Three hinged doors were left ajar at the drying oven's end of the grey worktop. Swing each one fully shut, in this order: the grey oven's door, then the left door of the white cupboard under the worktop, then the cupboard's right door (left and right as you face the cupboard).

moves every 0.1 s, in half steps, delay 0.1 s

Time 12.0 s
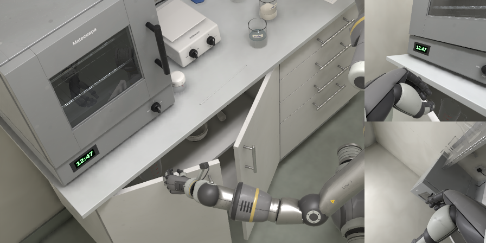C551 R553764607467497406406509533081t513490603i518589604m503590605r489590602l476588586e605836669 L441905511488557581599510508011t513472604i518449606m503449605r490448602l477447592e545889462

L543598455501498489500
L542596477503498490500
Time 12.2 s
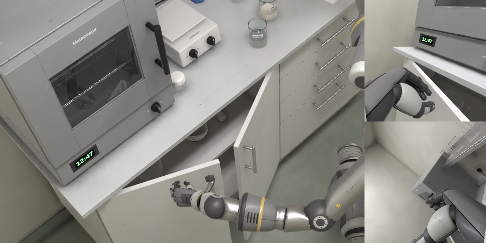C551 R553764607467497406406509533081t513490603i518589604m503590605r489590602l476588586e605836669 L446916505489557581599506509011t513472604i518449606m503449605r490448602l477447592e550892459

L536590501503498490500
L523574529502498492500
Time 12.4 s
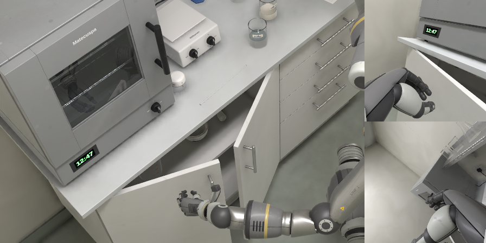C551 R553764607467498406406509533081t513490603i518589604m503590605r489590602l476588586e605836669 L450925504491556582599502510011t513472604i518449606m503449605r490448602l477447592e554895458

L508550548503498495500
L495526554502498496500
